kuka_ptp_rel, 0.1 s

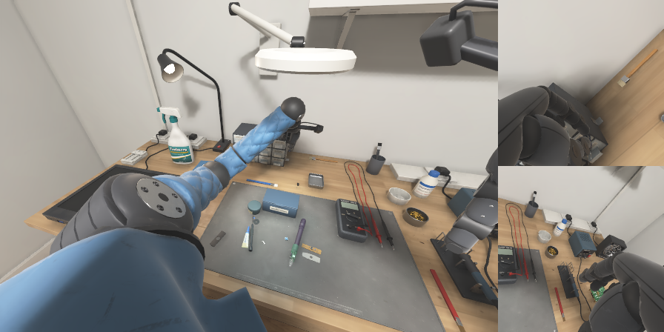R joints 137 4 -83 102 -90 97 -82, 426 73 352, 0 0 -100, 100 0 0, 96, tips 17 -13 122, 29 106 124, 6 107 125, -18 107 121. L joints 50 48 -7 92 19 -98 34, 592 560 143, -3 11 -99, -74 -67 -5, 0, tips 21 -52 119, 26 -74 126, 6 -44 75, -13 -40 67. Torso joints 242. Camera 147 79 507, 39 72 -58, 88 -48 0

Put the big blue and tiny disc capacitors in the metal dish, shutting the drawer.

L: PTP_REL {A1 1.35, A2 -2.12, A3 -2.13, A4 -1.45, A5 -0.93, A6 1.19, A7 -0.45}
